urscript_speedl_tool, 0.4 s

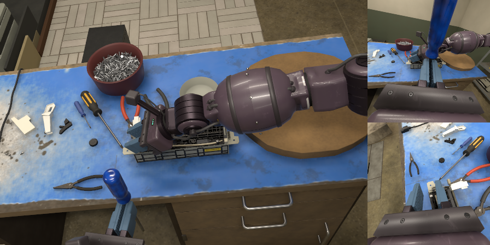R -196 701 472, -83 56 6, 6 -1 100, 30. L -162 566 239, 16 1 99, 99 0 -16, 4. Camera 801, -9 80 59, 99 11 0

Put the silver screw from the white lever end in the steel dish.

speedl(in_tool([-0.024, 0.003, 0.018, 0.00, 0.00, 0.00]), a=5) # right
rq_move(212) # right
speedl(in_tool([0.000, 0.000, 0.000, 0.00, 0.00, 0.00]), a=5) # left
rq_move(255) # left
